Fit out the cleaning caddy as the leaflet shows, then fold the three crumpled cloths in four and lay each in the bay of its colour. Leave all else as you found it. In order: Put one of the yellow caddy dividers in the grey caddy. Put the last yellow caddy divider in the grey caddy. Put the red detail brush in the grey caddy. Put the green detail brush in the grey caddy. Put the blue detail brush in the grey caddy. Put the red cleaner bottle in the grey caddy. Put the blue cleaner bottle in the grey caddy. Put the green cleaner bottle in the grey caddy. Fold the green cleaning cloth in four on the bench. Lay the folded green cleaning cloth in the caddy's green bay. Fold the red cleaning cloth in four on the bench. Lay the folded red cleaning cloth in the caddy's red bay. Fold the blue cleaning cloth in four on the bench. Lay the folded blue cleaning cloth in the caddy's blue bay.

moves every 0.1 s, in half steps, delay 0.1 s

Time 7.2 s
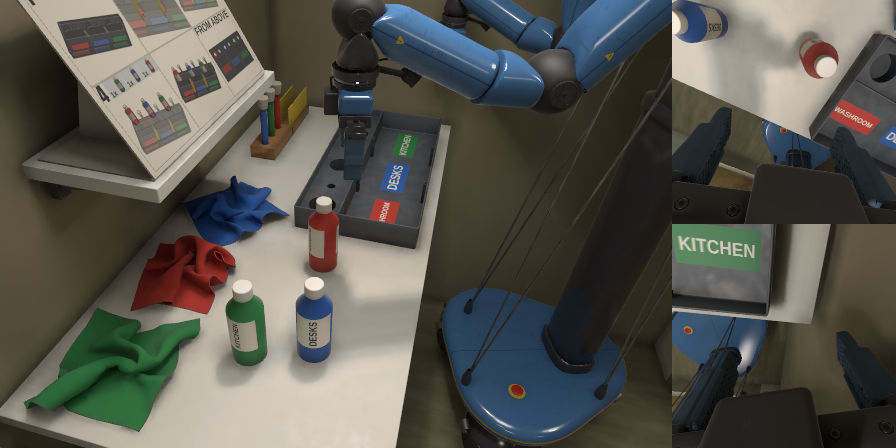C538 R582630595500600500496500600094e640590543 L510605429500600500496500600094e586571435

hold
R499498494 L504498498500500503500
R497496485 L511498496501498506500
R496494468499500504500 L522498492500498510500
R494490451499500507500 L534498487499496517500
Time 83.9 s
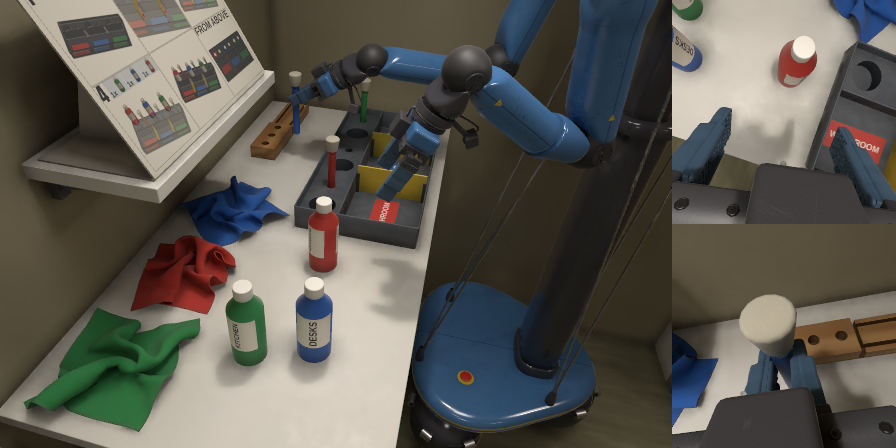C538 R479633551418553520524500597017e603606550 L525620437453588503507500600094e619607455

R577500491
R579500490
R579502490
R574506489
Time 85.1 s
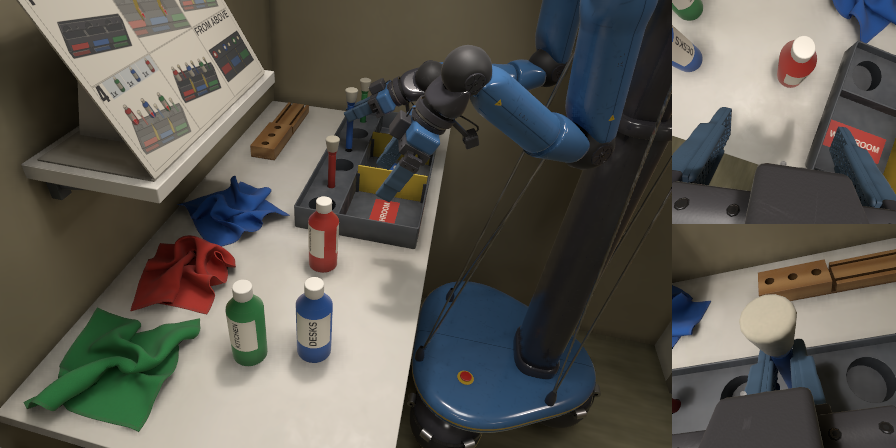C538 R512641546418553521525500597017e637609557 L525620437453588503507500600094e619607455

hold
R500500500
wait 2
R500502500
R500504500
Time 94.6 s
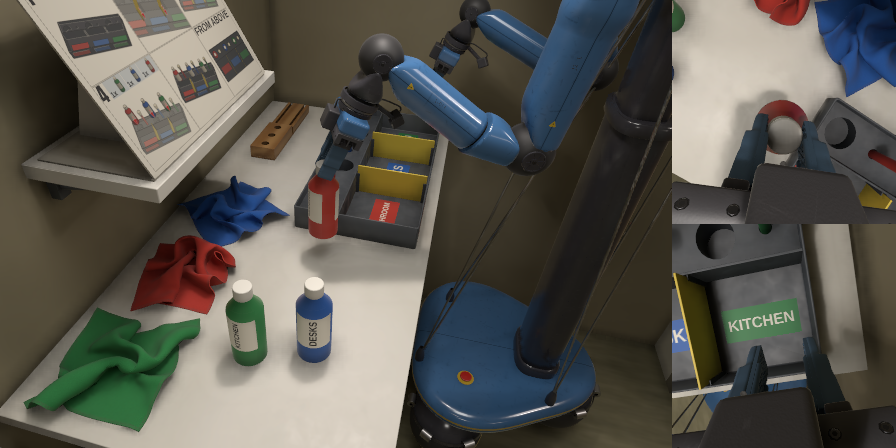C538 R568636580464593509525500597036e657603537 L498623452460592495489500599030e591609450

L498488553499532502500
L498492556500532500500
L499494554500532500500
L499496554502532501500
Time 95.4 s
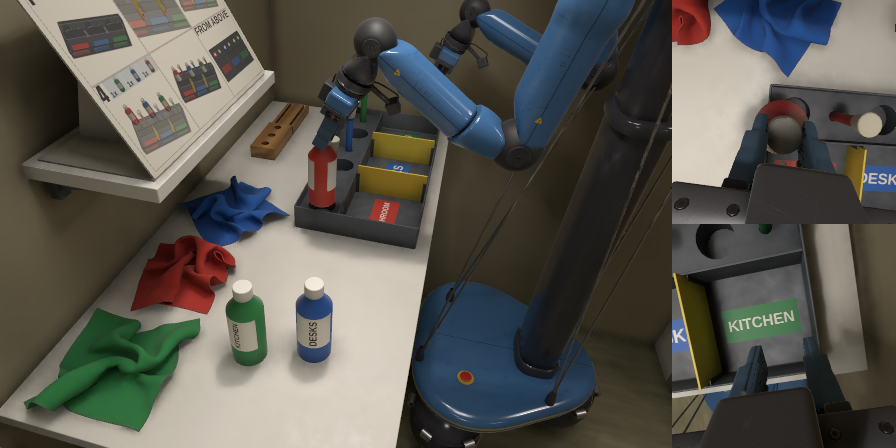C538 R568636580464593509525500597036e657603537 L497621475462591514536501593030e587608452

L502514533500520500500
L501520521500514500500
L501522511
L502520504
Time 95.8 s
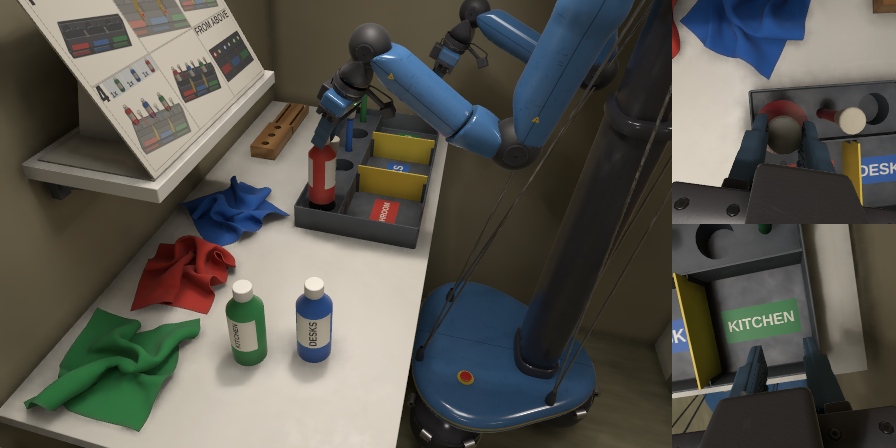C538 R568637581464593509525500597036e657603537 L496625482464591519549501587030e586608453

L503516500
L501508498
hold
L500498500
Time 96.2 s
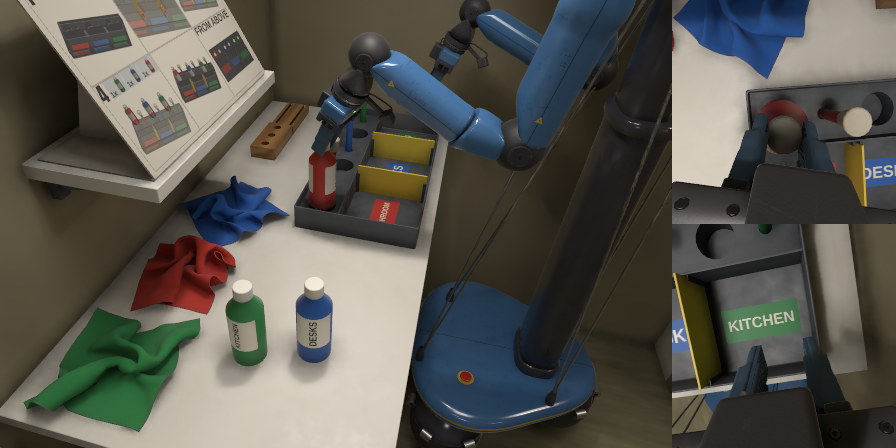C538 R568636580464593509525500597036e657603537 L497629482464591519549501587030e588608453

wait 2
L500500500
L500502500
L502504501
L502508501502502501500
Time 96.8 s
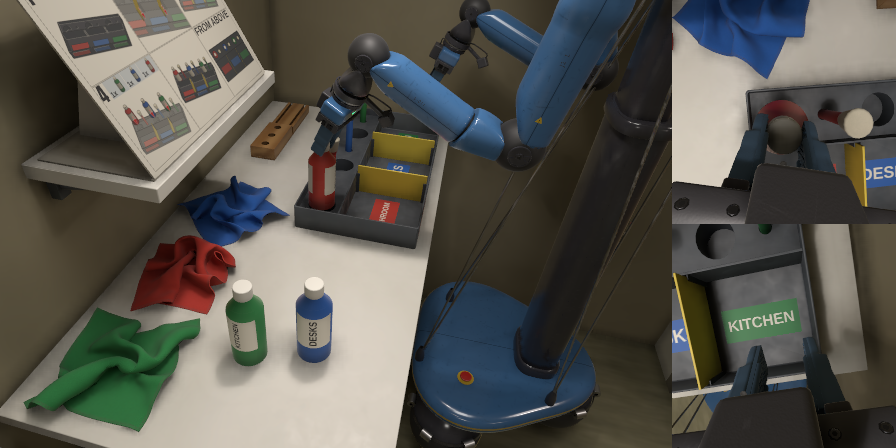C538 R568637580464593509525500597036e657603537 L496629482464591519549501587030e588608453

L500510500
L501508498500500500500
L501506498
L502504501
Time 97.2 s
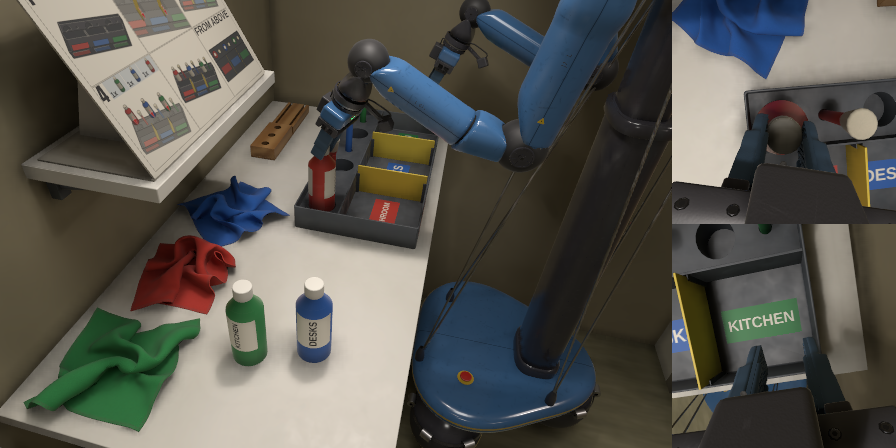C538 R568636580464593509525500597036e657603537 L496631482464591520549500587030e589608452

hold
hold
hold
L501502498
L501508498
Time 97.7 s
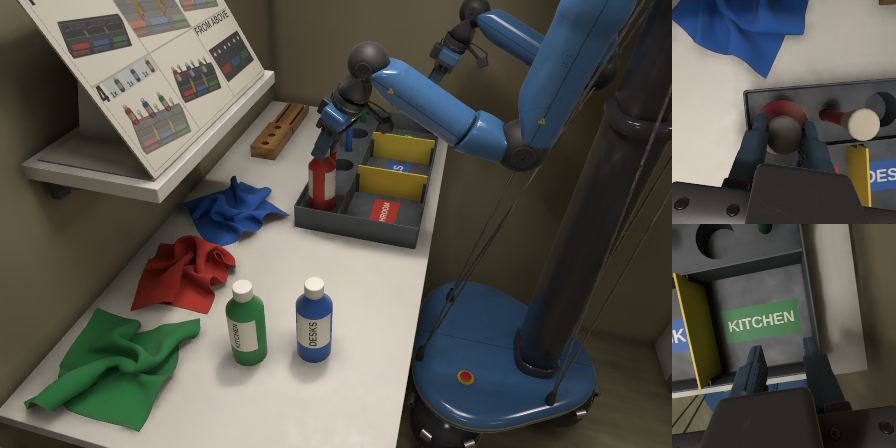C538 R568637580464593509525500597036e657603537 L496632482464591520549500587030e589608452

L500512500
L500516500
L500516500
L503516500
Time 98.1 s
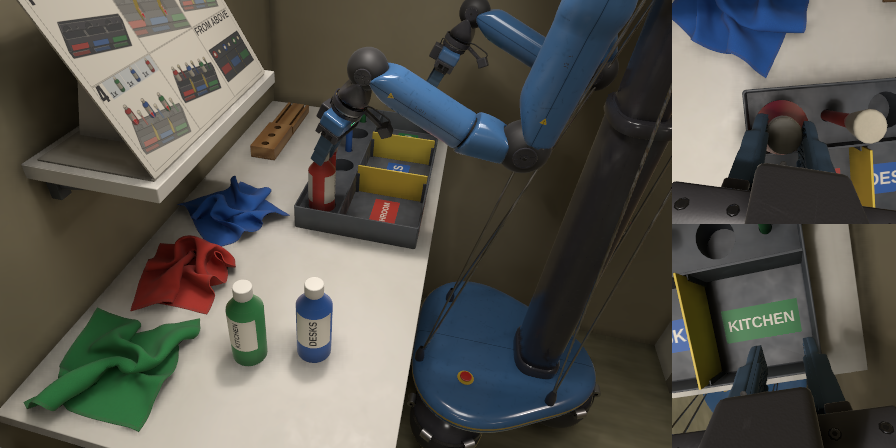C538 R568637580464593509525500597036e657603537 L496635482464591520549500587030e590608452

L503514500
L500510500
L500506500
hold
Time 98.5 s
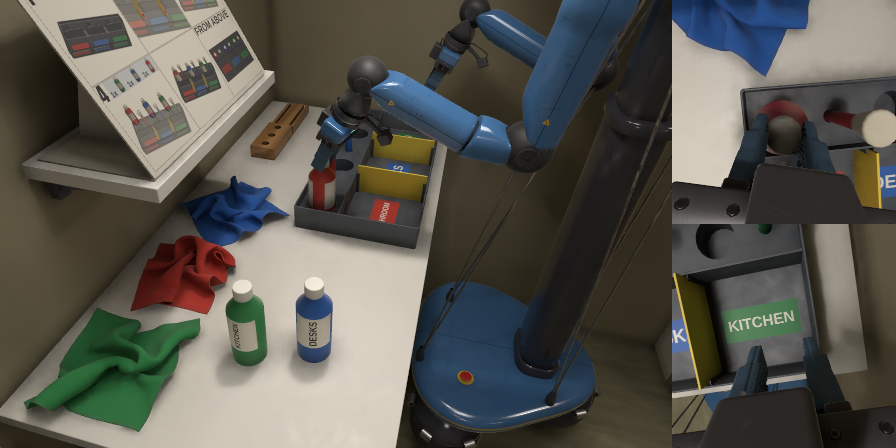C538 R568636580464593509525500597036e657603537 L496639482464591520549500587030e591609452

L500506500
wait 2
L500504500
L500504500500500500513
hold
L498502499501500498522
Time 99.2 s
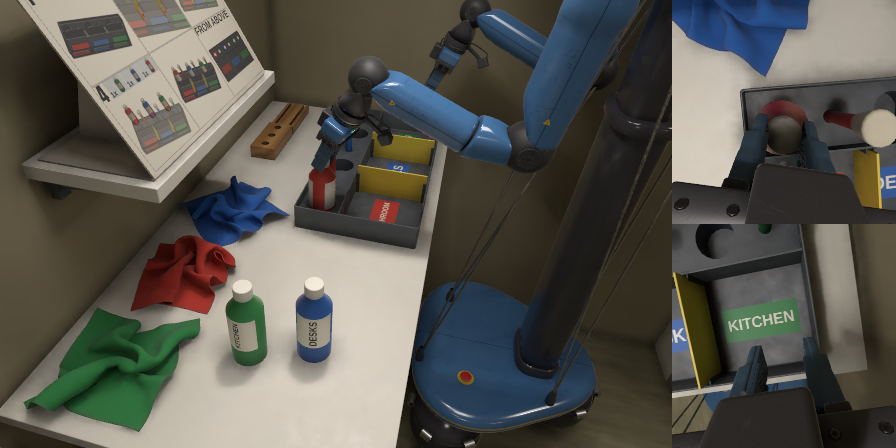C538 R568637580464593509525500597036e657603537 L497639482464591520549501587030e592609452

hold
L500502500500500500500
hold
hold
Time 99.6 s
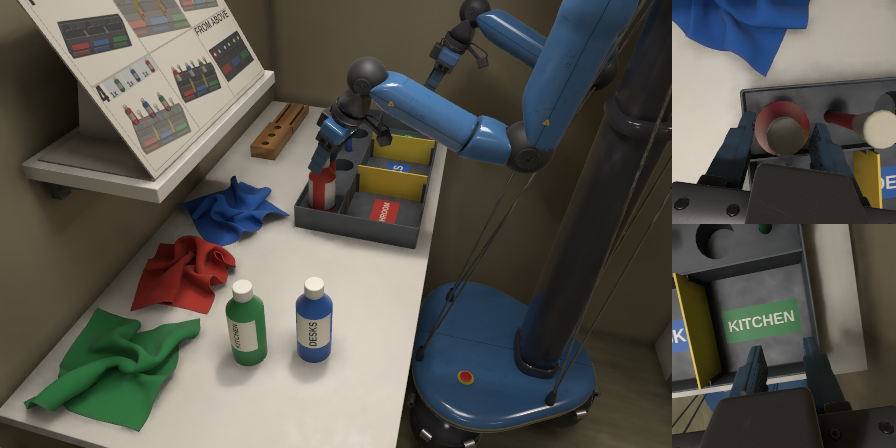C538 R568637580464593509525500597036e657603537 L496639482464591520549500587052e592609452

hold
hold
hold
L501492498
L504484495500498500500
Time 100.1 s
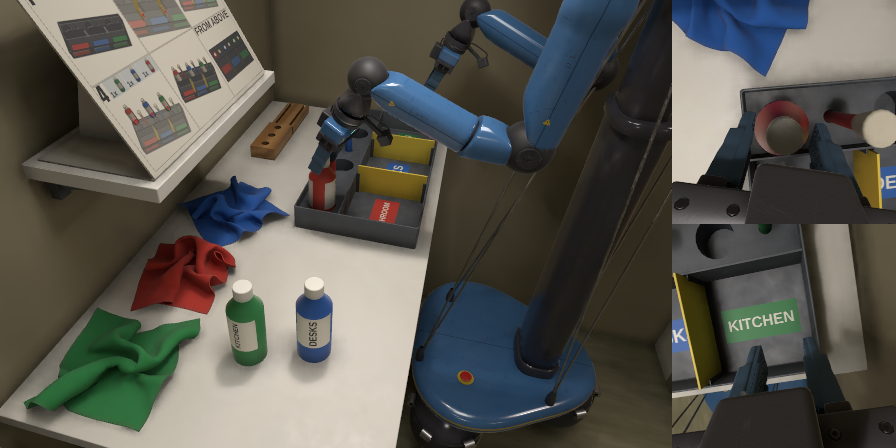C538 R568636580464593509525500597036e657603537 L496639482464591520549500587052e592609452

L508474494500496500500
L512466489500492500500
L512464479500488500500
L511466465501484498500
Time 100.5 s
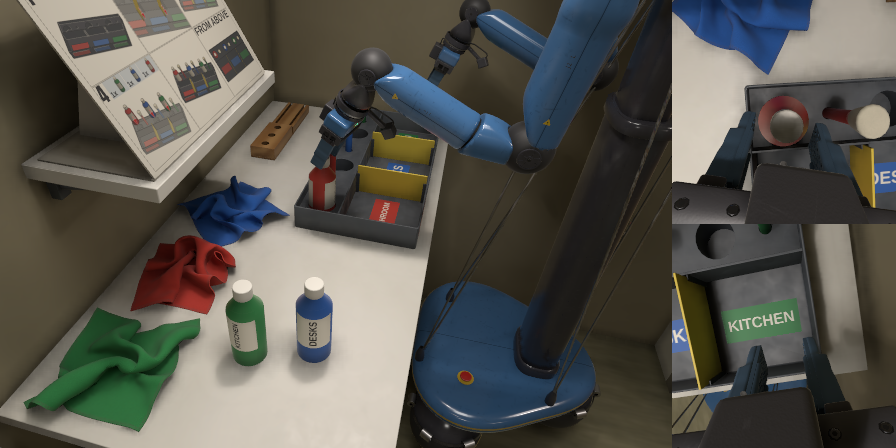C538 R568637580464593509525500597036e657603537 L498634481463591519546500589052e592609452

L509474448500476497500
L507484435498470499500
L505490429500468500500
L504494423500466500500
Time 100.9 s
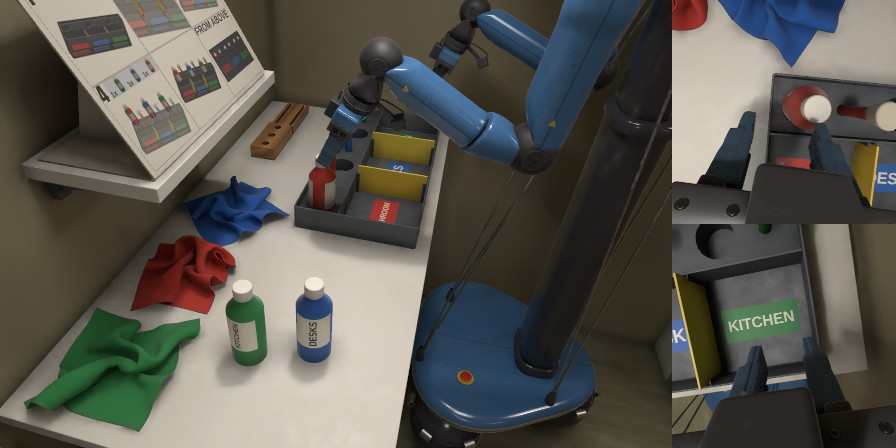C538 R568637580464593509525500597036e657603537 L500628470461591512530500595052e594609451

L505496421500464500500
L505496421499464502500
L504496420497466500500
L504496420498466499500
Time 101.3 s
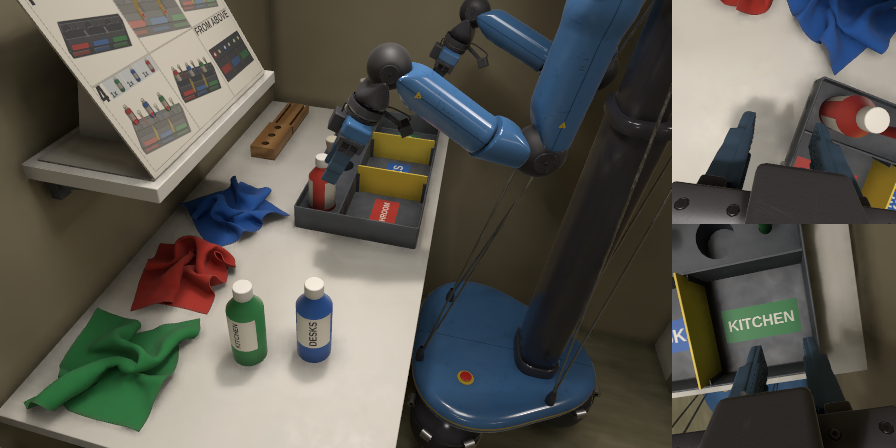C538 R568636580464593509525500597036e657603537 L501627453459591502504500600052e597609449

L504496420500464500500
L502498419500464500500
L499500416498466499500
L495502415498466499500
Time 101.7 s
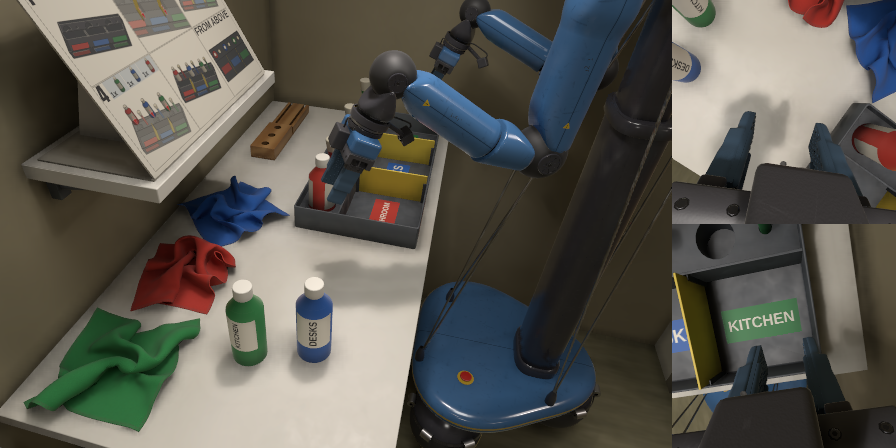C538 R568636580464593509525500597036e657603537 L502626435460591491478499597052e596609449

L492504416500464500500
L491504414499464502500
L491506414497464500500
L492506416498464499500
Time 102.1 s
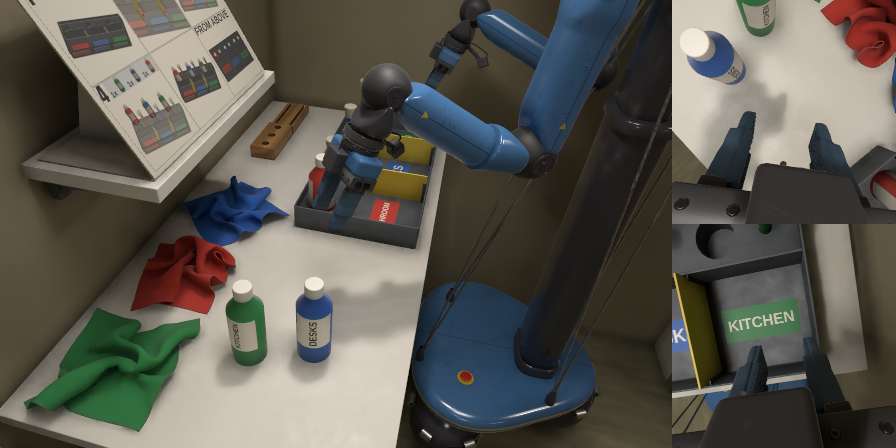C538 R568636580464593509525500597036e657603537 L500627416464591481453499588052e590608446

L492504416500466500500
L492506418500468500500
L492512431498472499500
L492518444497476500500
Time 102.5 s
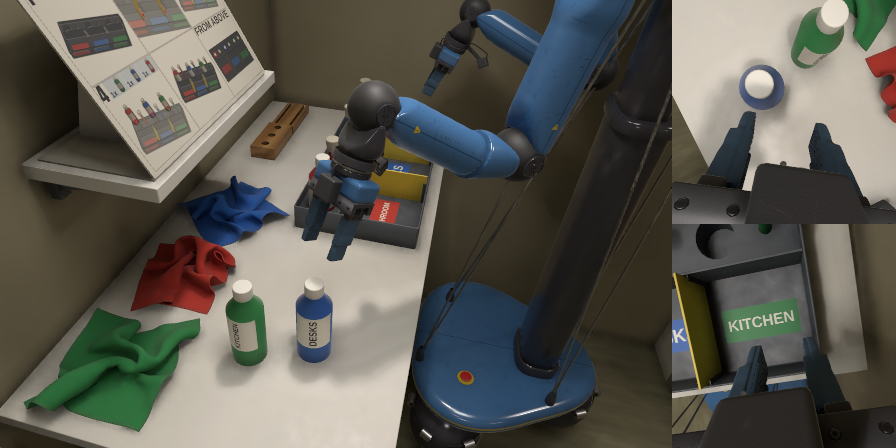C538 R568636580464593509525500597036e657603537 L498629398471592473431500573052e583607442

L492526460499484502500
L493532474500492500500
L494534485
L495530493
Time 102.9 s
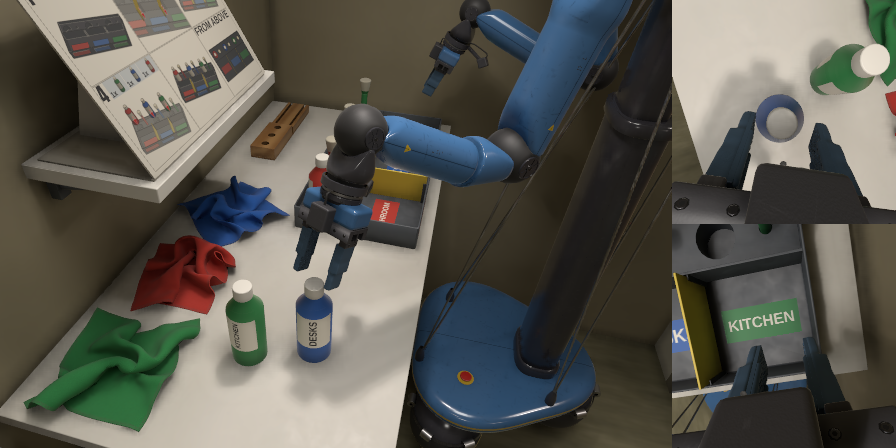C538 R568636580464593509525500597036e657603537 L496634388475592469423500563052e580606439

L497522497
L498514499
L498506499
hold
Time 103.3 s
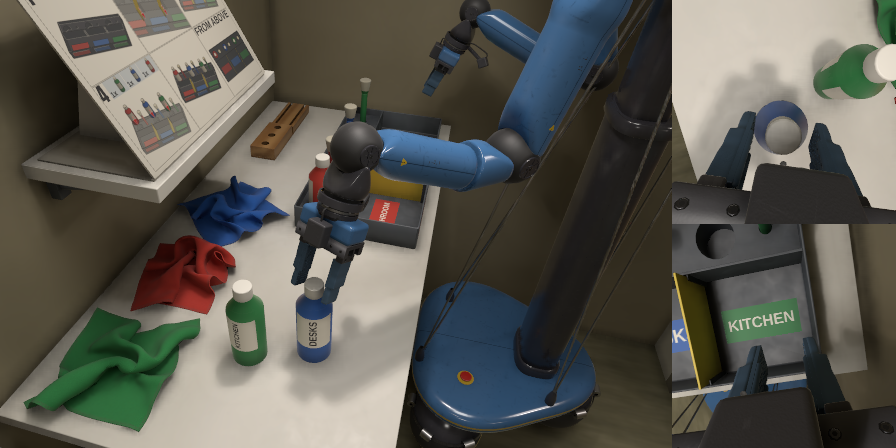C538 R568636580464593509525500597036e657603537 L496640387475592469423500563052e580606439

hold
L500498500500500500460
L502500501500500500460
L502500501500500500460
L500500500
L500498500500500500460
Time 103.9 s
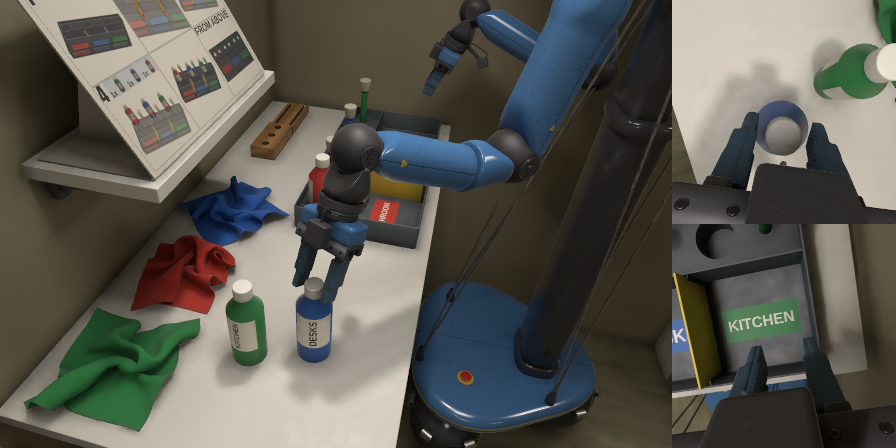C538 R568636580464593509525500597036e657603537 L496640387475592469423500563040e580606439

L500500500500500500468
hold
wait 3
L500492500
L500484500
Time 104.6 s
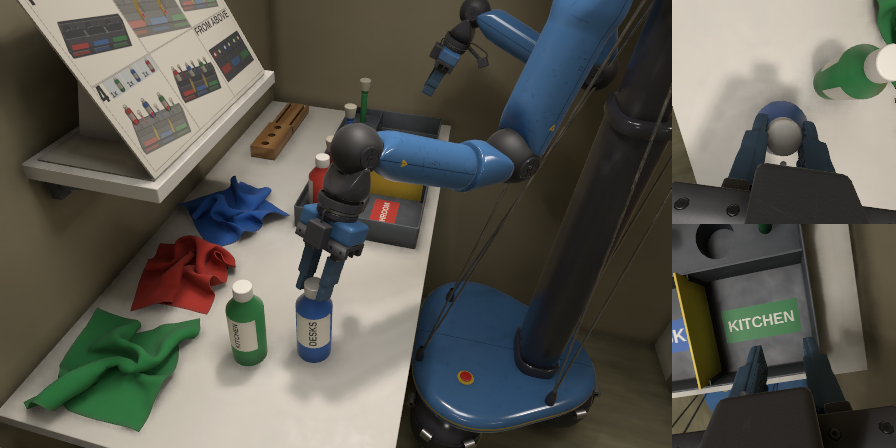C538 R568636580464593509525500597036e657603537 L496640387475592469423500563030e580606439

L499470502
L502458507499504502500
L503440515499508502500
L506432524500512500500
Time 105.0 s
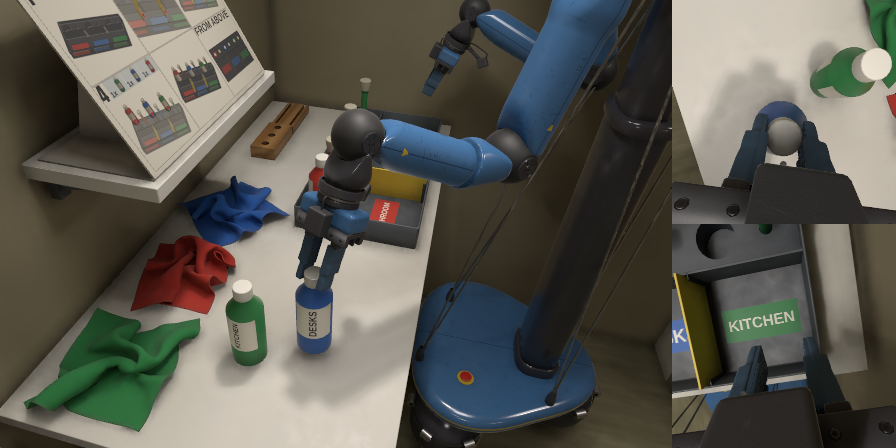C538 R568636580464593509525500597036e657603537 L496633388474592469424500565030e579606439

L508436538500518500500
L510446550499524502500
L514460561499526502500
L517472571500528500500
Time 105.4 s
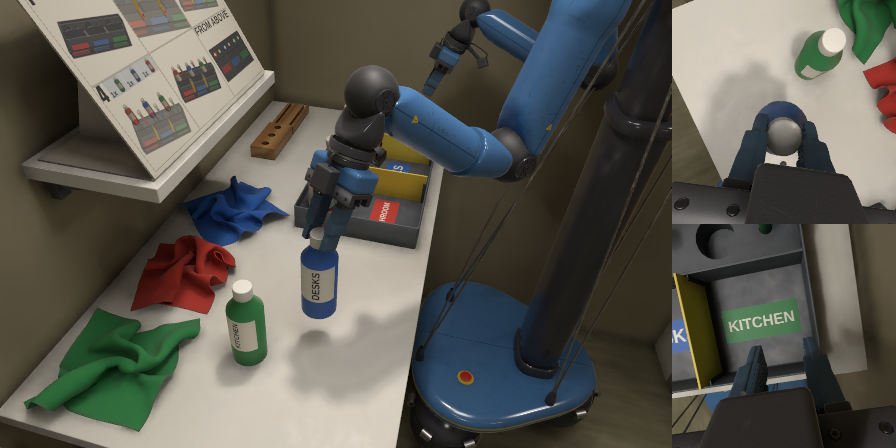C538 R568636580464593509525500597036e657603537 L498620397469591473434500575030e579606440

L519484581500530500500
L519490586500532500500
L519494586500532500500
L519494586500532500500
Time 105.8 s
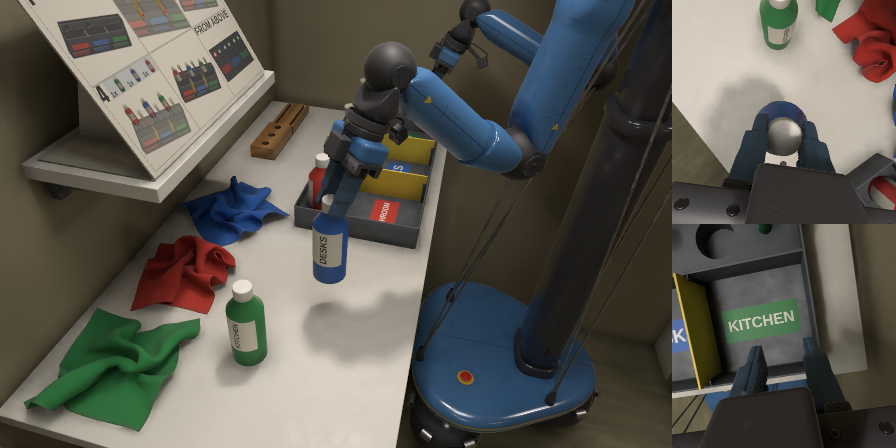C538 R568636580464593509525500597036e657603537 L502617414464591480453501588030e586608444

L521494588500532500500
L522494586500532500500
L521494585500532500500
L519494586503532500500
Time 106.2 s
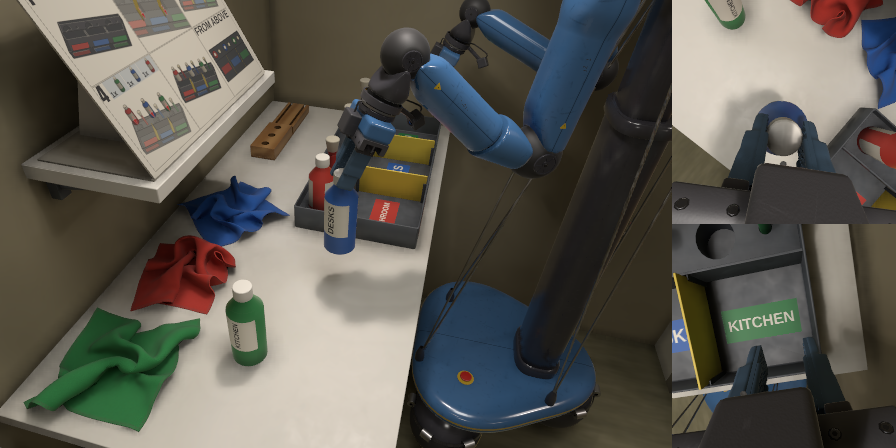C538 R568636580464593509525500597036e657603537 L506617433461591489476501597030e593609448

L521494588503532500500
L521494588500532500500
L521496588500532500500
L521498588500532500500
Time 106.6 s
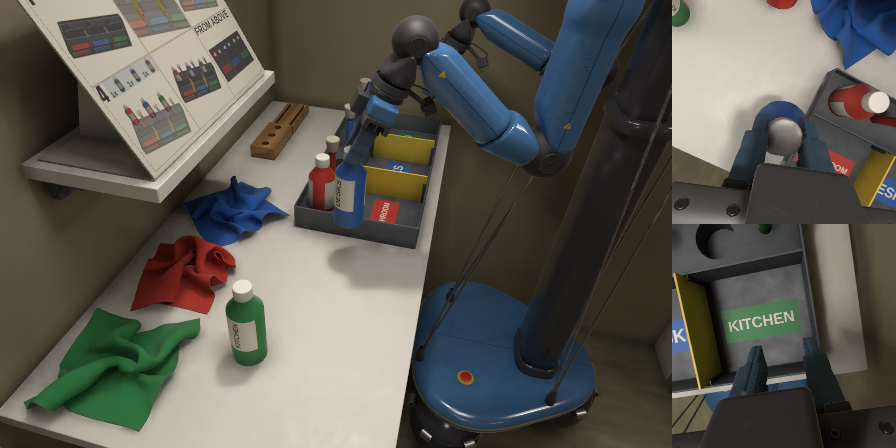C538 R568636580464593509525500597036e657603537 L511616452460592499499501600030e599609449

L518498588500532500500
L518498588502532501500
L520498589503532500500
L521498588501532498500
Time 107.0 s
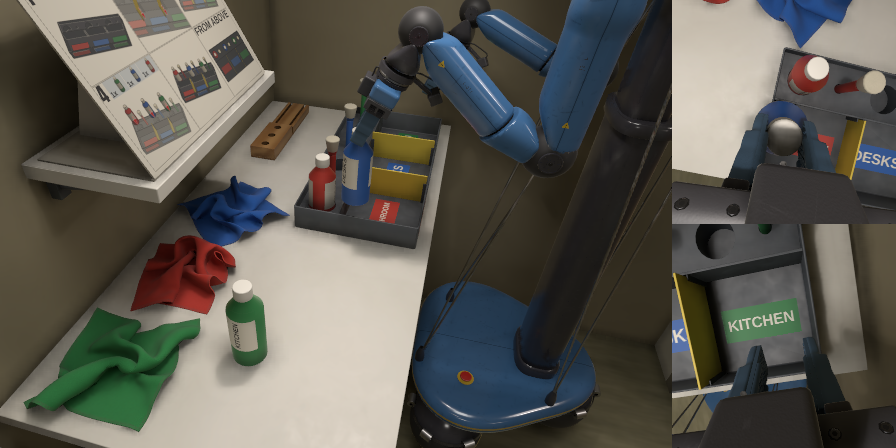C538 R568637580464593509525500597036e657603537 L515616471460591509523501597030e601609449

L519498586500530500500
L519498586500530500500
L518498588500532500500
L518498588500532500500
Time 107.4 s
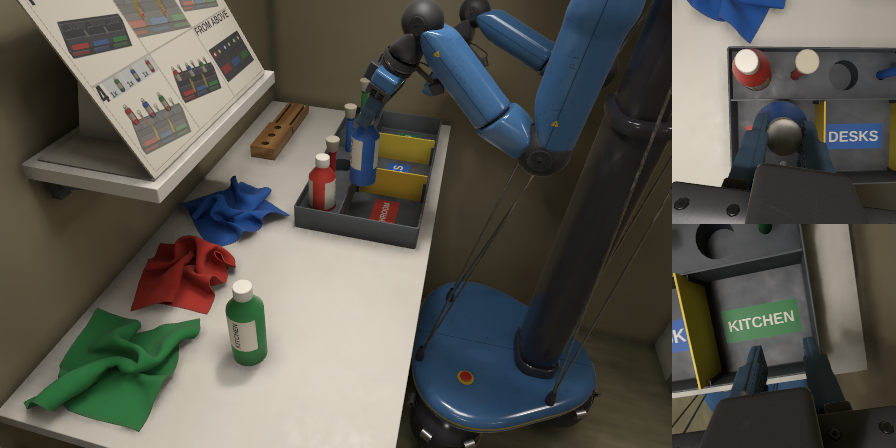C538 R568636580464593509525500597036e657603537 L520616490464592517545501589030e599609450

L511498587503530500500
L501498584503530500500
L488500581500530500500
L476502579500528500500
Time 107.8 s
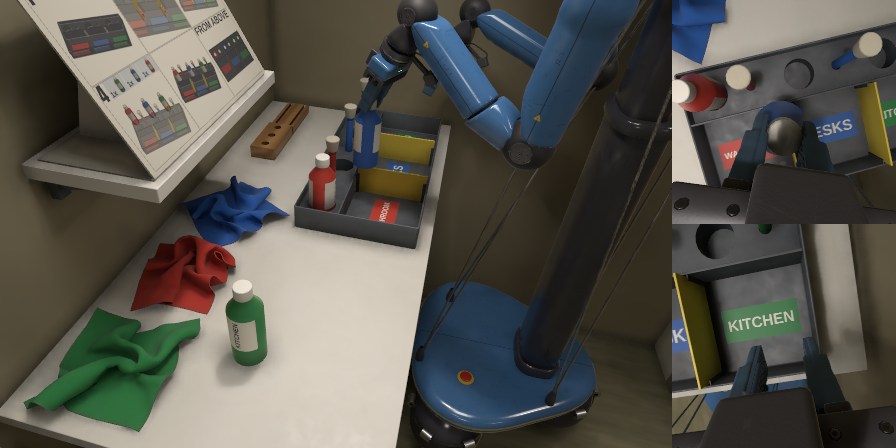C538 R568636580464593509525500597036e657603537 L521616509469592525564501577030e593609455

L467506571500524500500
L461510559502520501500
L461516543502514501500
L463522529
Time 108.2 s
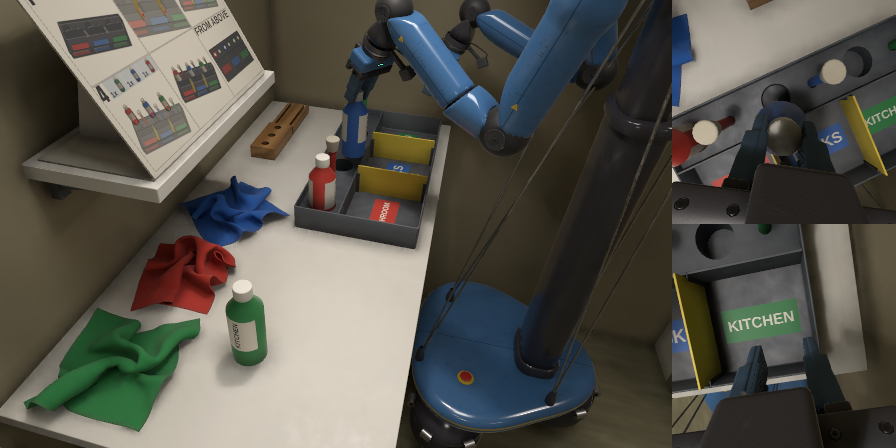C538 R568637581464593509525500597036e657603537 L514618523474592530577501564030e584606463

L470526517500502500500
L478530508
L487528503
L497524500
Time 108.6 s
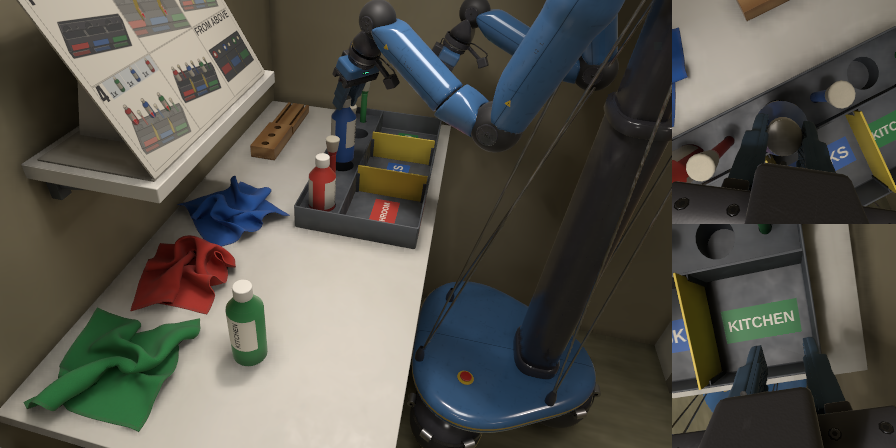C538 R568637580464593509525500597036e657603537 L508625527475592531578501563030e580605465

L500516500
L500508500
L500502500
hold
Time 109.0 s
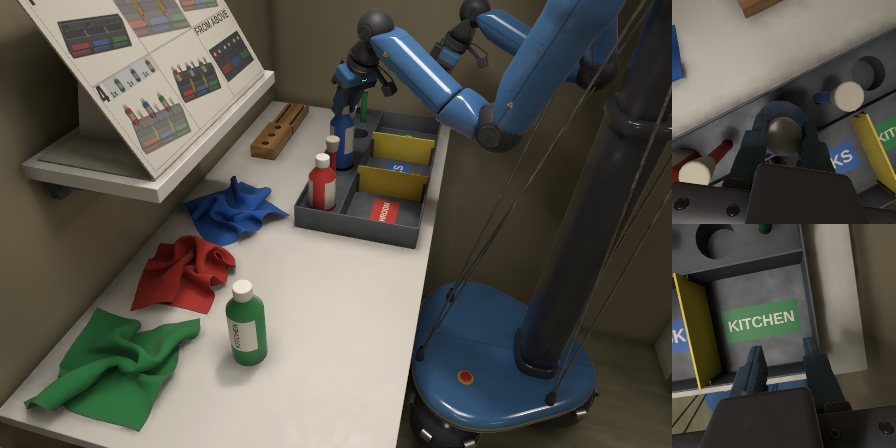C538 R568637580464593509525500597036e657603537 L508629527474592531578501563030e581606464

hold
L501500498
L501502498
L501506498
L501508498503502500500
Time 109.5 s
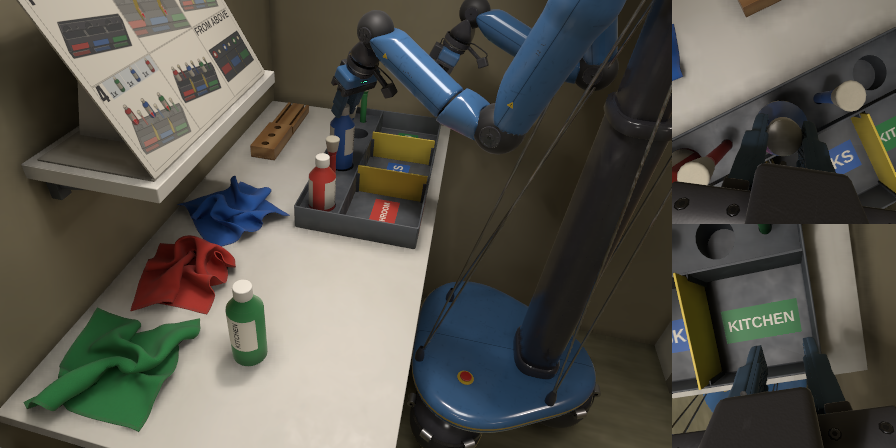C538 R568637581464593509525500597036e657603537 L508629527474592531578501563030e582606464

L501508498
L501508498500500500500
L500508500
L502504501
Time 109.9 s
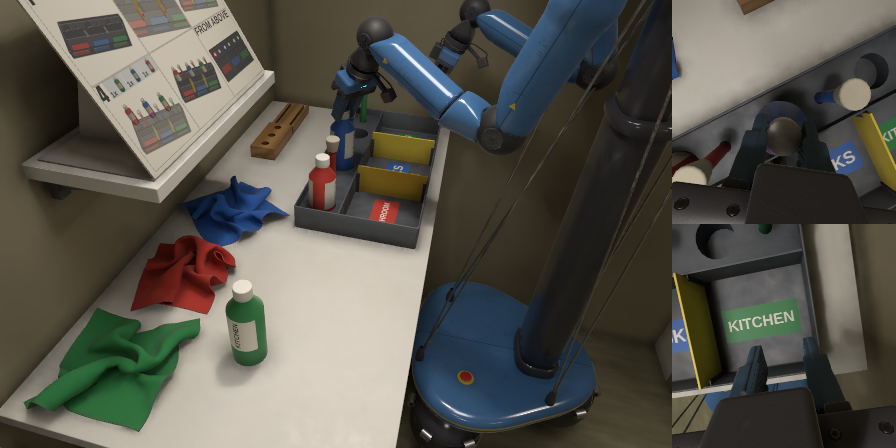C538 R568637580464593509525500597036e657603537 L508632527475592532578500562030e582606463

hold
hold
hold
L501502498
L500508500
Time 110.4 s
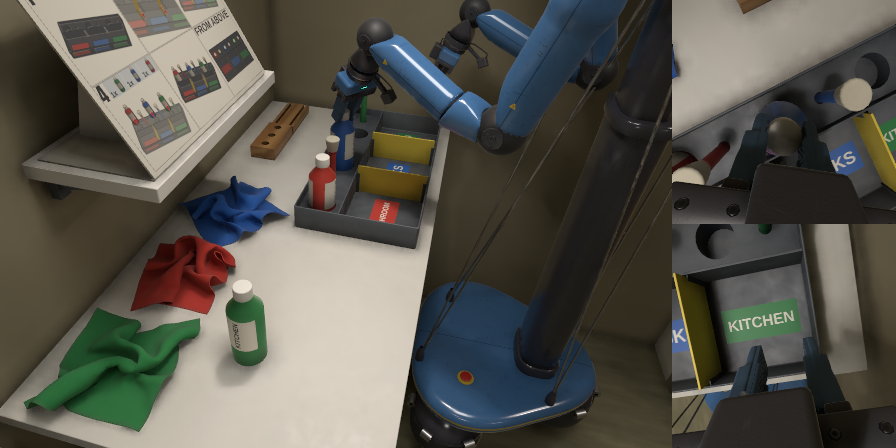C538 R568637580464593509525500597036e657603537 L508633527475592532578500562030e583606463

L500514500
L501516498
L501516498
L500516500
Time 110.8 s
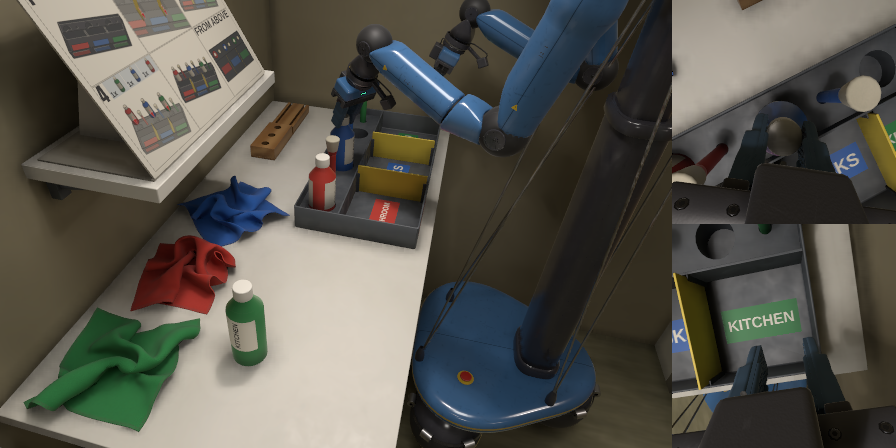C538 R568637581464593509525500597036e657603537 L508636527475592532578500562030e583606463

L500514500
L503510500
L503506500
L501506498
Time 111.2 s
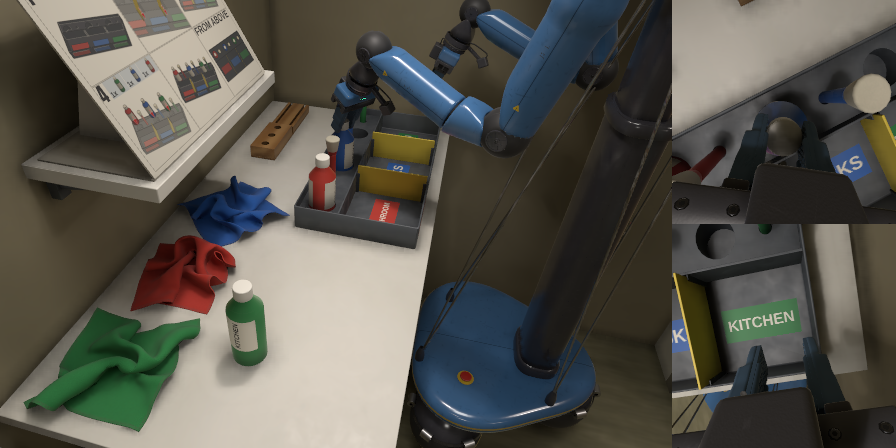C538 R568636580464593509525500597036e657603537 L508639527475591532578500562030e584607462

L500506500
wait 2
L500506500500500500510
L500504500500500500513
hold
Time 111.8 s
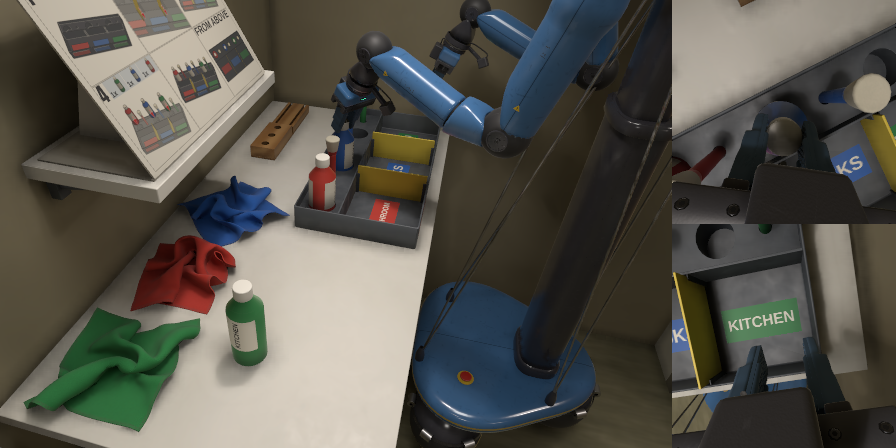C538 R568636580464593509525500597036e657603537 L508639527475591532578500562030e584607462

L500500500500500500515
hold
hold
hold
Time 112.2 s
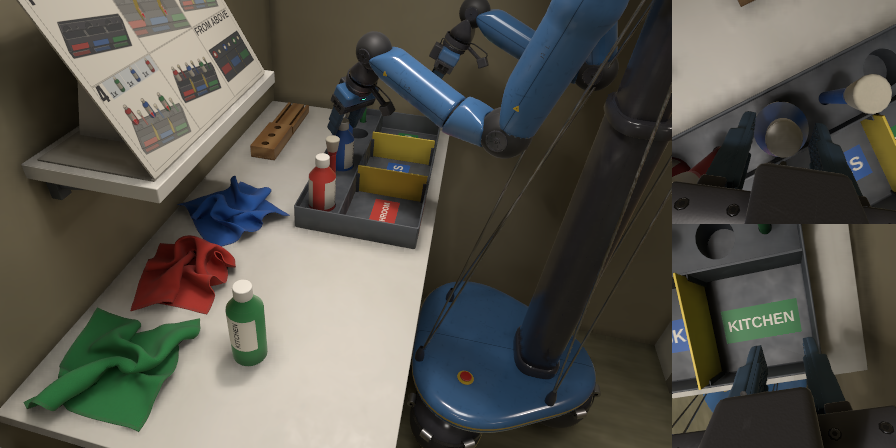C538 R568637581464593509525500597036e657603537 L508639527475591532578500562052e584607462

hold
hold
L501494498
L504486495500498500500
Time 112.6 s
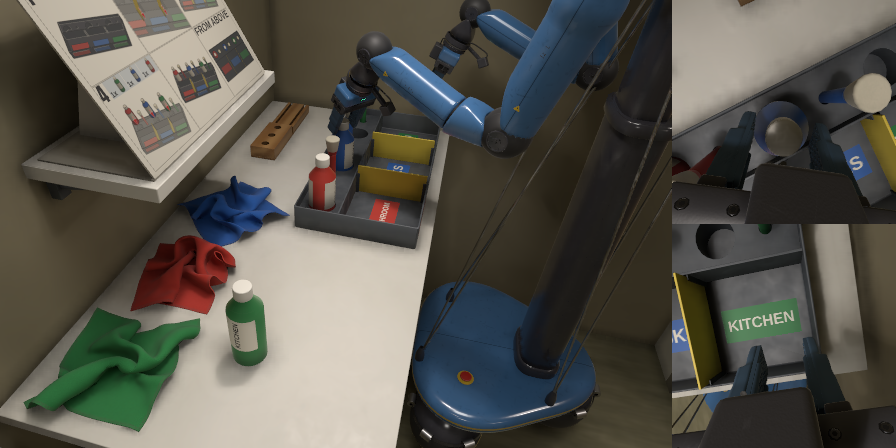C538 R568636580464593509525500597036e657603537 L508639527475591532578500562052e584607462

L506474492500496500500
L507464488500494500500
L505460478500492500500
L501462467500488500500
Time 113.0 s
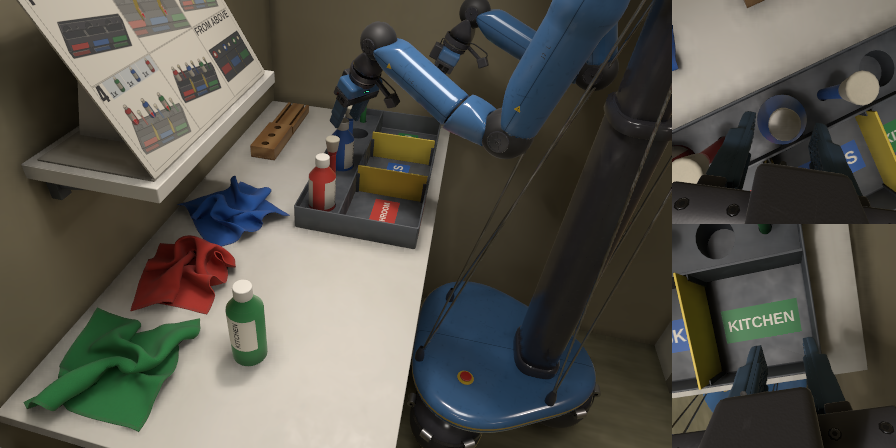C538 R568636580464593509525500597036e657603537 L509633525473591531576500565052e585607462

L496470452500484500500
L490478437498480499500
L487486424498476499500
L485492415500474500500
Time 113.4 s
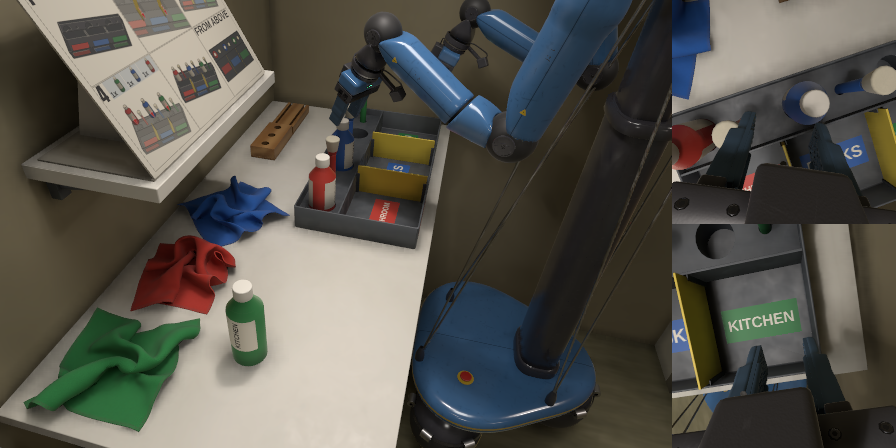C538 R568637581464593509525500597036e657603537 L508627513470591527567500575052e586607459

L483494413500474500500
L483494413500474500500
L482494412499474502500
L482494412497474500500
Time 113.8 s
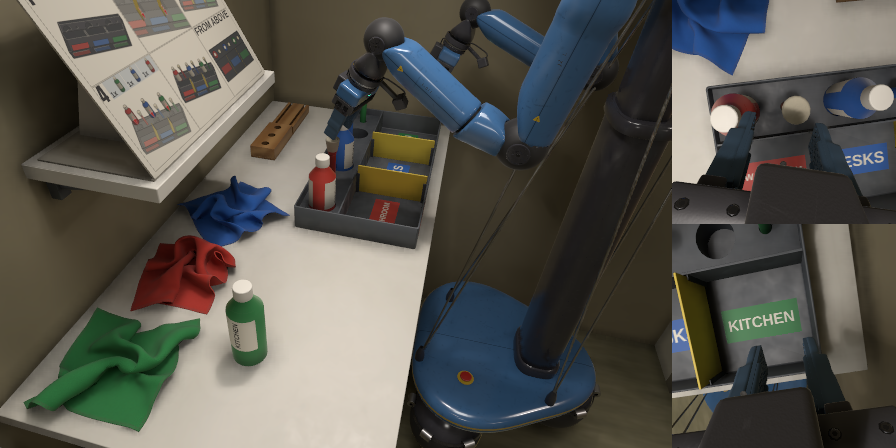C538 R568636580464593509525500597036e657603537 L504625494465591521551499586052e590608454

L483494413498474499500
L483494413500474500500
L481496414499474502500
L479496412499474502500
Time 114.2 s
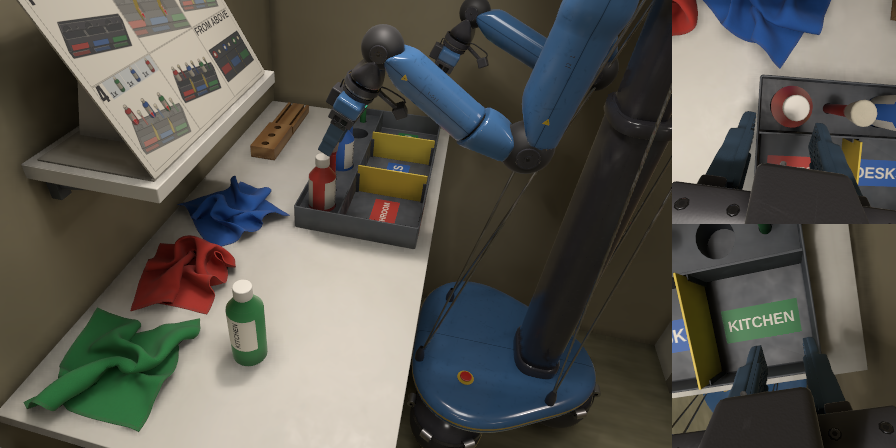C538 R568637580464593509525500597036e657603537 L500624474462591514533499595052e591609452

L478498414498476499500
L474502416498478499500
L471504416499478502500
L471504416499478502500
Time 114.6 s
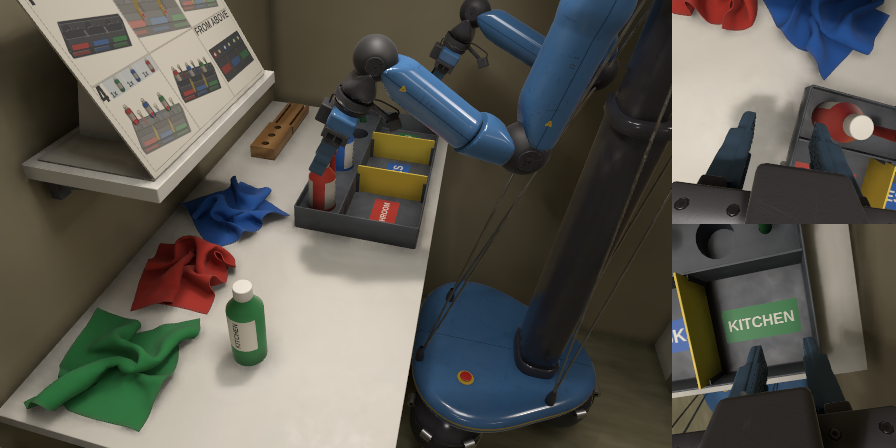C538 R568636580464593509525500597036e657603537 L495624455460591507515500599052e589608450

L471504416500478500500
L471504416500478500500
L472506417498478499500
L470504418497478500500
